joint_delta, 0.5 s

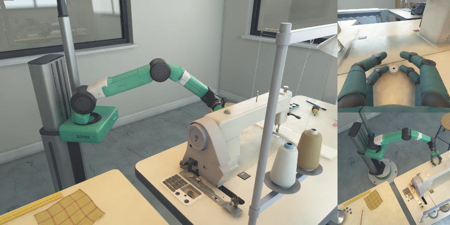R joints -18 66 62 -82 69 -146, 781 -12 24, 48 -82 -32, -86 -51 0, 28, tips 18 -22 146, 18 22 146, -18 21 146, -18 -20 146. Torso joints 608. Camera 642 -1097 601, -14 90 -42, 99 15 -1

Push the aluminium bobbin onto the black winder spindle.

R500502500499499502490t500506501i500495501m500496501r500505501
